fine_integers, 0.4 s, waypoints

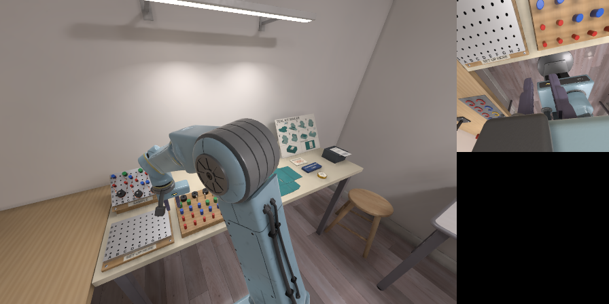R 455 181 164, -1 0 -100, 0 -100 0, 24. Camera 22 147 610, 79 -36 -50, -42 -91 0
45544,18142,16384,31410,46,-79,2436

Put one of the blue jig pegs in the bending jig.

54621,15282,4829,31418,-5,0,2436
